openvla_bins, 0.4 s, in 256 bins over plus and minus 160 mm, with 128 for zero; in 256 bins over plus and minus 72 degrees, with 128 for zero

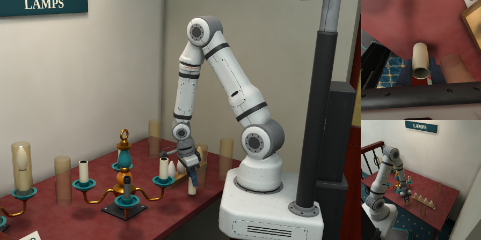R 50 235 1720, 21 90 38, -33 -29 90, 30. Camera 809, 4 -95 -30

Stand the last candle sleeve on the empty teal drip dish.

123 68 98 128 127 128 58
